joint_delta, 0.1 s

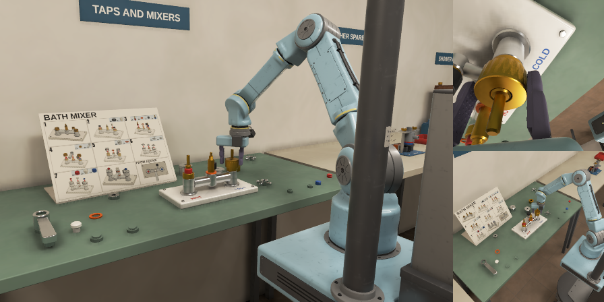R joints 24 36 32 105 -39 53 -123, 556 -15 106, 0 0 -100, -78 -63 0, 55. Torso joints 531. Base. Camera -388 697 397, 80 -56 -21, -57 -82 1

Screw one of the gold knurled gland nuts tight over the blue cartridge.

R499500499500501500502460 B500500500
